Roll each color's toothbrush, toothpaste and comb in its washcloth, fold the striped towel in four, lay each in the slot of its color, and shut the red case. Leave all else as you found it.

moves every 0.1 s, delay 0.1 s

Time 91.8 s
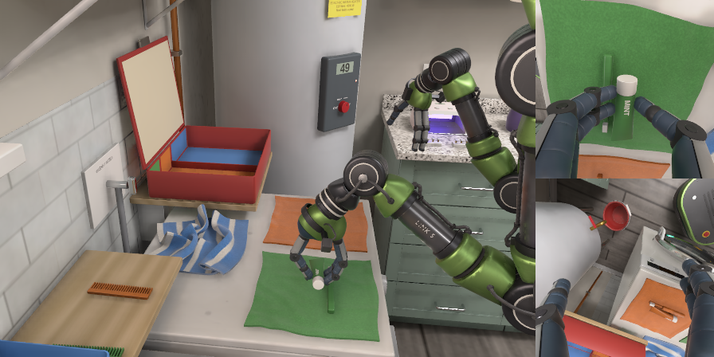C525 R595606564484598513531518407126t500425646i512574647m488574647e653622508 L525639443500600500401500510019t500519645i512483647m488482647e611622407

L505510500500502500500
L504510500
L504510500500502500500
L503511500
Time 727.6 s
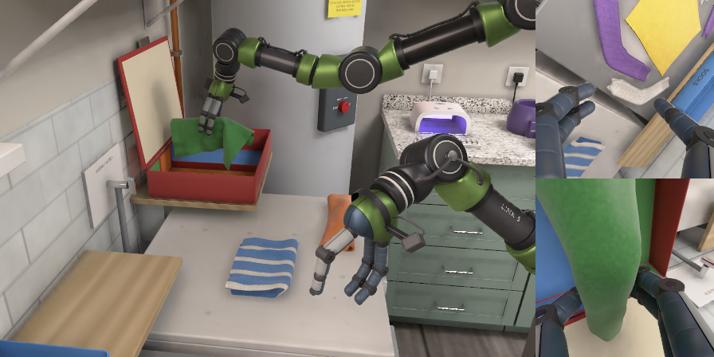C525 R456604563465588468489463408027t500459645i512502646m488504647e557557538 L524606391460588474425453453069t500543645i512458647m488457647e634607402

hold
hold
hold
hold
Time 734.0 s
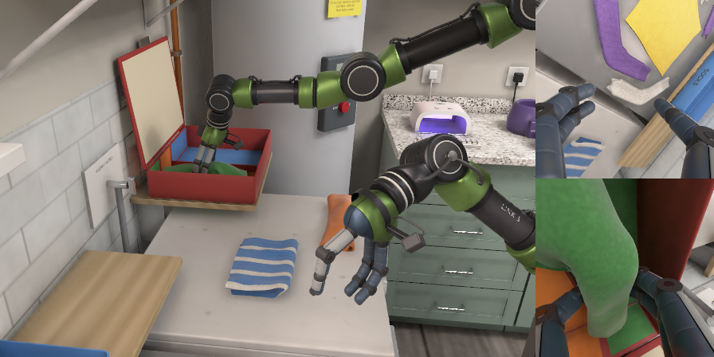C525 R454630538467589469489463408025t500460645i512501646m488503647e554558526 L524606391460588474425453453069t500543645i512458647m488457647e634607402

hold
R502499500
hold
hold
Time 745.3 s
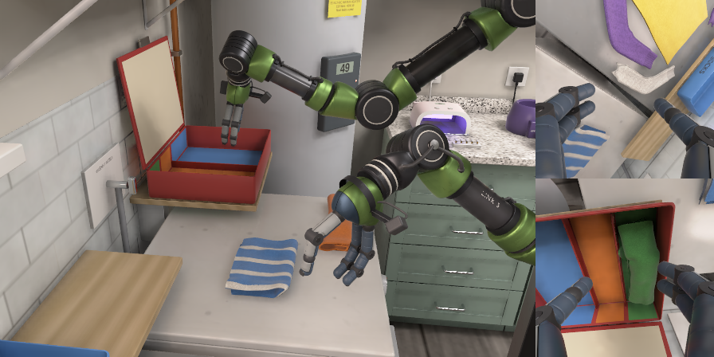C525 R476601545486599501486499401076t500453645i512546647m488546646e563575526 L522606403460588475425453453069t500543645i512458647m488457647e632607414

B498507500
B495514500
hold
hold
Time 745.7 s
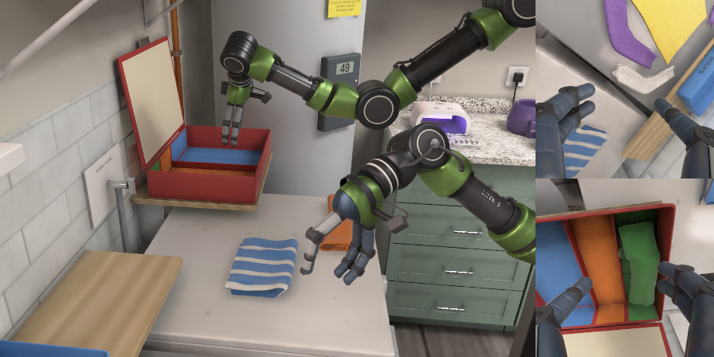C525 R476601544486599501486499401076t500453645i512546647m488546646e563575523 L522606401460588474425453454069t500543645i512458647m488457647e632607411

hold
hold
hold
hold
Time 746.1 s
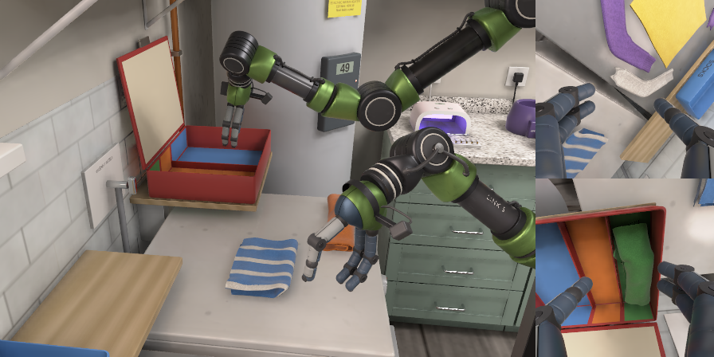C525 R477601543486599501486499401076t500453645i512546647m488546646e563575523 L522606400460588474425453453069t500543645i512458647m488457647e632607411

hold
hold
hold
hold
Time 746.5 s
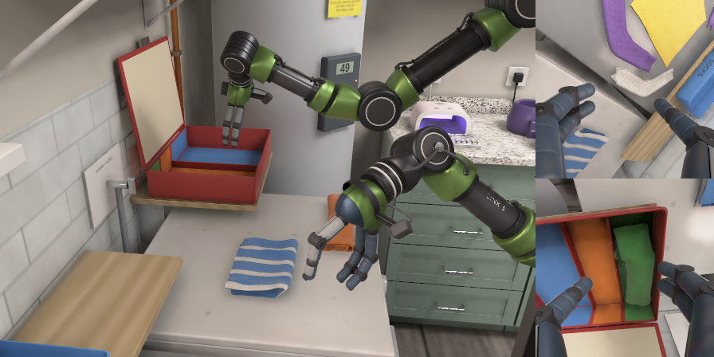C525 R477601542486599501486499401076t500453645i512546647m488546646e564575523 L522606399460588475425453453069t500543645i512458647m488457647e632607411

hold
hold
hold
hold
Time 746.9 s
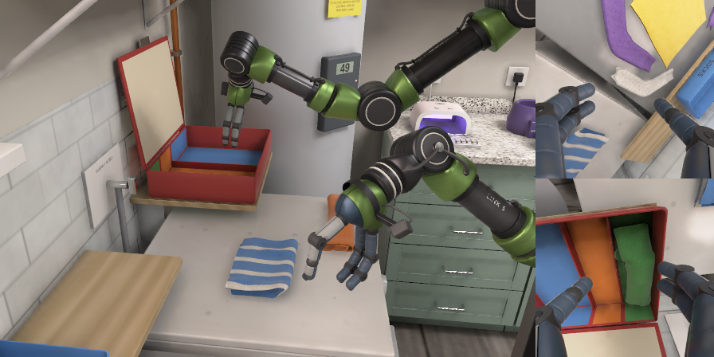C525 R477601542486599501486499401076t500453645i512546647m488546646e564575523 L522606400460588474425453453069t500543645i512458647m488457647e632607411

hold
hold
B499502500
B498505500
B498506501
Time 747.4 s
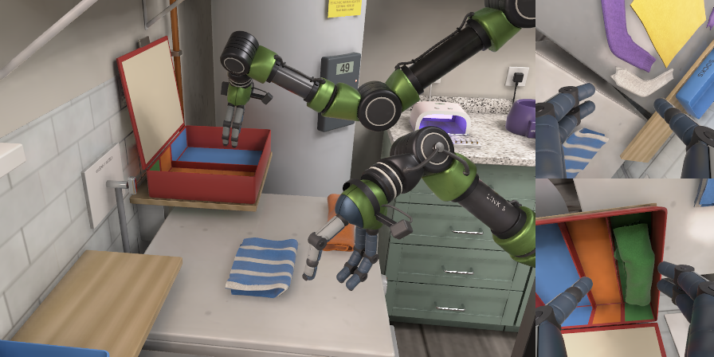C525 R477601542486599501486499401076t500453645i512546647m488546646e564575522 L522606399460588474425453453069t500543645i512458647m488457647e633607410

hold
R507499497501497500500t500498500i500502500m500502500 B501498500
R516501497501492501500
R526503496502487502500
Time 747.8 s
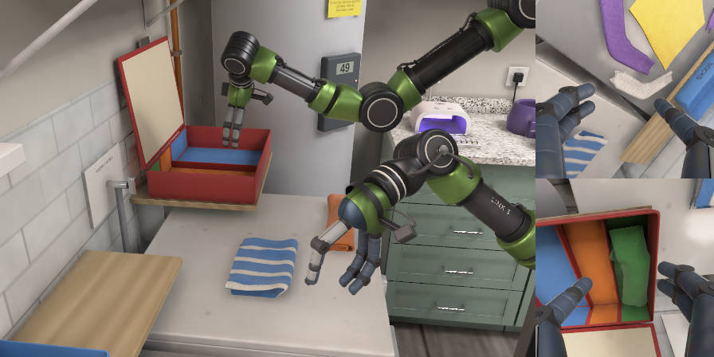C525 R478600540486599502488500401078t500452645i512547647m488547646e566577521 L523606397460588475425453453069t500543645i512458647m488457647e633607410

R532504493502484502500
R534502489503484502500t500499500i500501500m500501500
R533502488502484502500
R531504490502484502500t500498500i500502500m500502500
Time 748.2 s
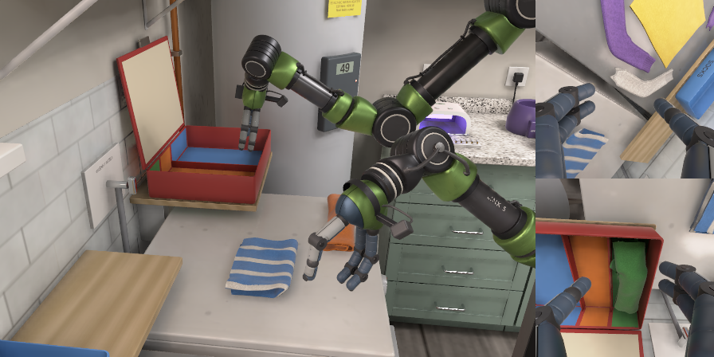C525 R488602538483599501507503400080t500451645i512548647m488548646e577588520 L523606399460588474425453453069t500543645i512458647m488457647e633607410

R530506491501483502500
R530506492501483502500i500502500m500502500
R530506492501483502500
R530506491501483502500t500499500i500502500m500502500
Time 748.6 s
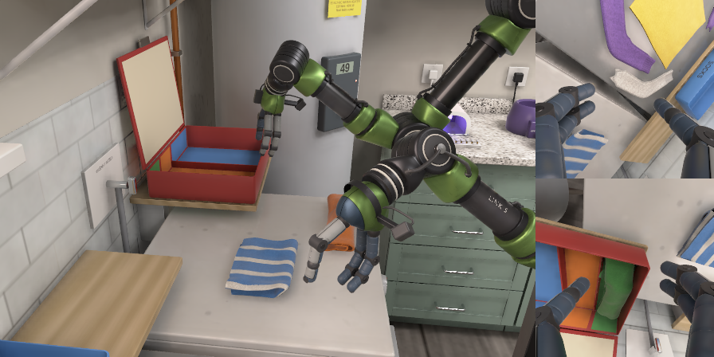C525 R498604534480598499527505404083t500449645i512550647m488550646e589596519 L522606399460588474425453453069t500543645i512458647m488457647e632607410

R530506491500483501500i500501500m500501500
R530507491499482501500t500498500i500502500m500502500
R529507491499482501500i500501500m500501500
R529509491499481502500t500498500i500502500m500502500
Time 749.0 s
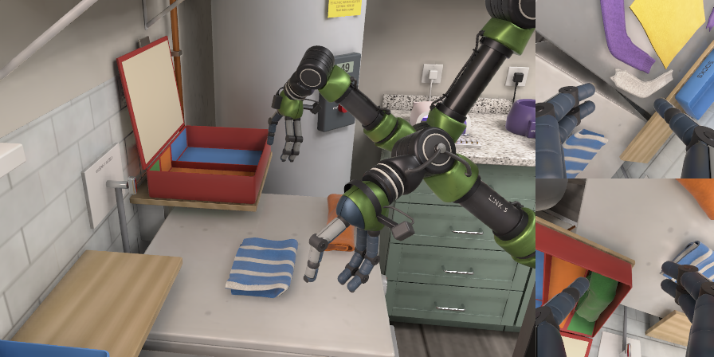C525 R509606531479598495546505412086t500448645i512551647m488551647e601602520 L523606398460588475425453453069t500543645i512458647m488457647e632607410

R530509490499480502500
R530511490498479502500t500498500i500502500m500502500
R530511490498478501500
R530512490498478501500t500498500i500502500m500502500
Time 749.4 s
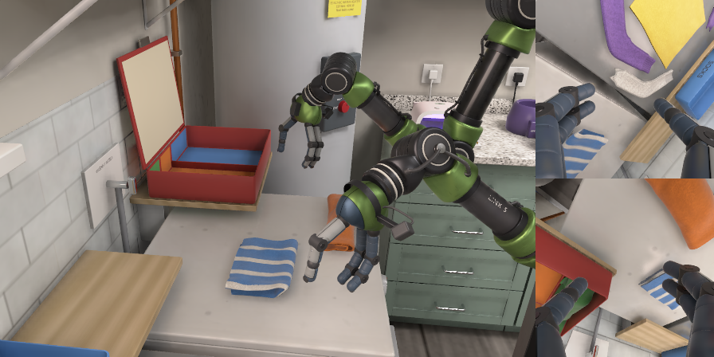C525 R519610527479597489566506426090t500446645i512553647m488553647e615606521 L523606399460588474425453453069t500543645i512458647m488457647e632607410

R529513490498478501500
R529514490498479501500
R527514491498480500500t500499500i500501500m500501500
R526514492498481500500t500499500i500501500m500501500
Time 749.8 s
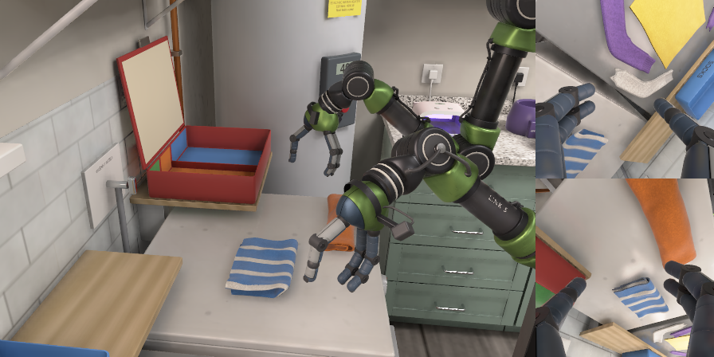C525 R529614524482597482584505445092t500445645i512554647m488554647e628608521 L523606399460588474425453453069t500543645i512458647m488457647e632607410

R524515492498483500500t500499500
R522516493498485500500t500499500i500502500m500502500
R519516494499487500500t500499500
R517515496499489500500t500499500
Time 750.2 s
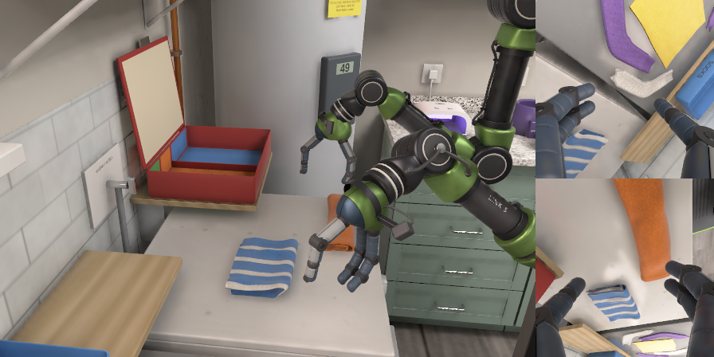C525 R537620521487596476593504464095t500444645i512555647m488555647e637608521 L523606399460588474425453453069t500543645i512458647m488457647e632607410

R515515497499491499500t500499500
R514516497499493499500t500499500
R512516497500493499500
R512517498500494499500
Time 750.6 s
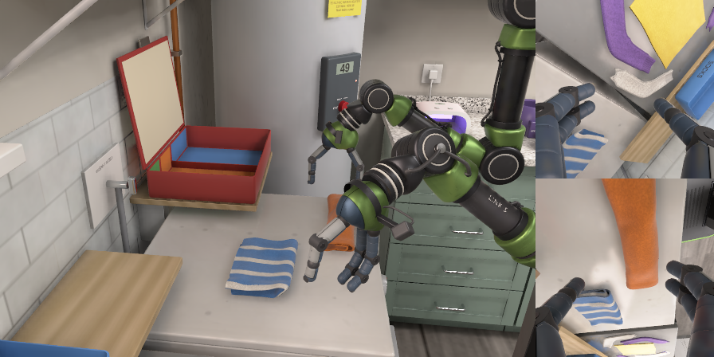C525 R542626519490596474597503474096t500443645i512556647m488556647e643608520 L523606399460588474425453453069t500543645i512458647m488457647e632607410

R511517498500494499500
R509518499499496498500t500499500i500501500m500501500
R507518499499497498500
R506515499
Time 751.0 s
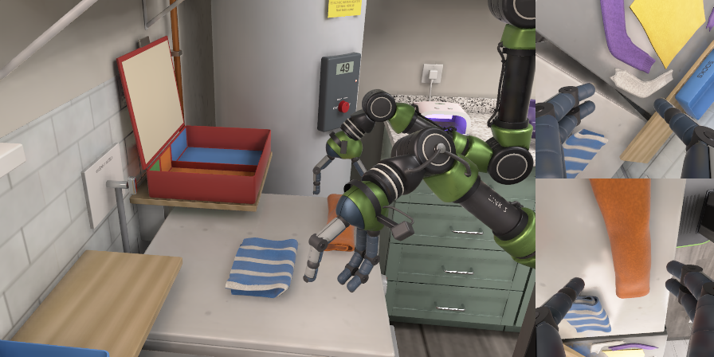C525 R545632519494596473598501480097t500442645i512556647m488556647e647607519 L523606399460588474425453453069t500543645i512458647m488457647e632607410

R504509499
hold
R501500500
hold
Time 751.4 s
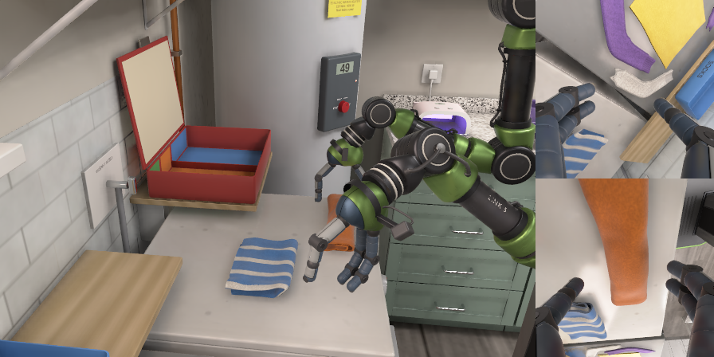C525 R546635519495596473598500481098t500442645i512557647m488557647e648607519 L523606399460588474425453453069t500543645i512458647m488457647e632607410

hold
hold
hold
R501499501
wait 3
R502505499t500502500i500498500m500498500
R503511498t500504500
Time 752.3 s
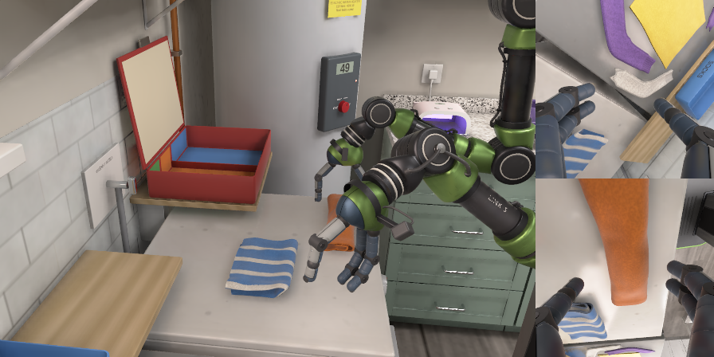C525 R546635519495596473598500481098t500442645i512557647m488557647e648607519 L523606399460588474425453453069t500543645i512458647m488457647e632607410

R504515498i500498500m500497500
R504514498
R503513499t500506500i500495500m500495500
R502513499t500503500i500496500
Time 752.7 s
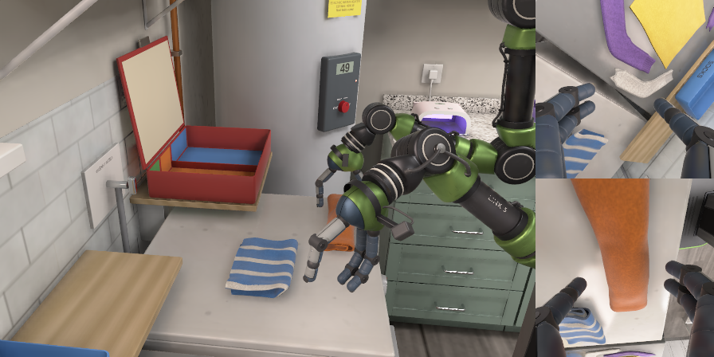C525 R547640518495596473598500481091t500446645i512555647m488554647e650607519 L523606399460588474425453453069t500543645i512458647m488457647e632607410

R501512500t500502500i500496500
R501511500t500504500m500497500
R501510500t500501500i500498500m500498500
R501509500t500503500i500498500m500497500
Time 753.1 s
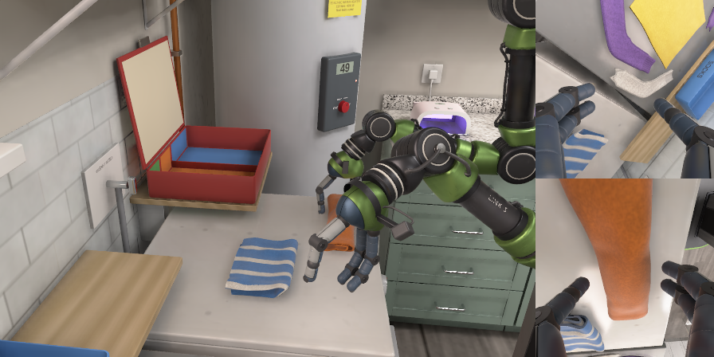C525 R547644518495596473598500481082t500451645i512550647m488550647e651607519 L523606399460588474425453453069t500543645i512458647m488457647e632607410

R501508500t500500501i500498500m500499500
R501508500t500501500i500498500m500499500
R501507500
R501506500
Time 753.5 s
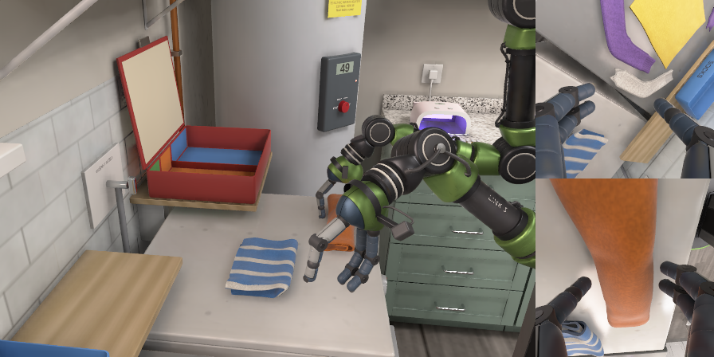C525 R547647518495596473598500481080t500452646i512548647m488548647e652606519 L523606399460588474425453453069t500543645i512458647m488457647e632607410

R501504500
hold
hold
hold
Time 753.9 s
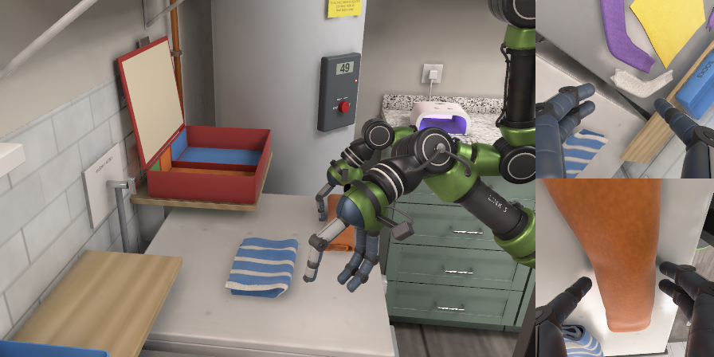C525 R547649518495596473598500481079t500452645i512548647m488548647e652606519 L523606399460588474425453453069t500543645i512458647m488457647e632607410

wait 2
Rt500503500i500498500m500497500
Rt500505500i500495500m500495500
Rt500505500m500495500
Rt500505500i500495500m500495500
Rt500505500i500495500m500495500
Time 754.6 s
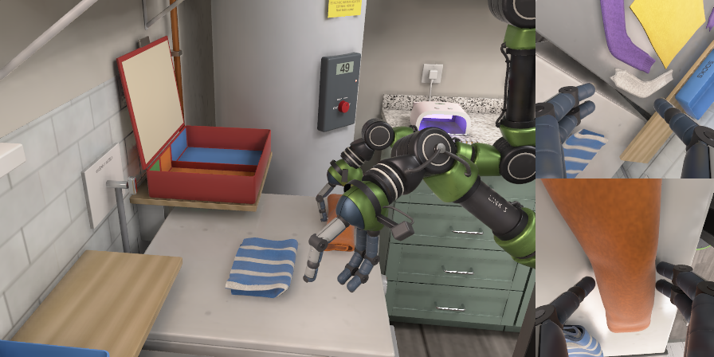C525 R547649518495596473598500481069t500457645i512543647m488543647e652606519 L523606399460588474425453453069t500543645i512458647m488457647e632607410

Rt500505500i500495500m500495500
Rt500505500i500495500m500495500
Rt500505500i500495500m500495500
Rt500505500i500495500m500495500
